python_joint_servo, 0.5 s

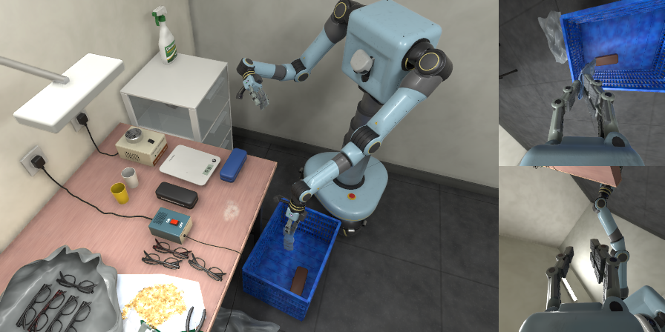R joints 29 15 91 91 -85 -104, 544 -112 928, 17 97 -18, -77 2 -63, 31. L joints 43 1 31 -6 -55 117, 618 283 543, 24 11 -96, -87 -41 -27, 3. Torso joints 356. Camera 1113 885 1840, -30 -59 -75, -89 46 -1
right.servo_j([0.498, 0.255, 1.586, 1.583, -1.484, -1.814])
right.gripper.move(0.031)
left.servo_j([0.747, 0.026, 0.540, -0.107, -0.960, 2.045])
left.gripper.move(0.003)
torso.move(0.356)

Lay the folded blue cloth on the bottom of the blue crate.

right.servo_j([0.506, 0.261, 1.617, 1.592, -1.477, -1.801])
left.servo_j([0.724, 0.027, 0.637, -0.102, -0.997, 2.041])
left.gripper.move(0.000)
torso.move(0.306)
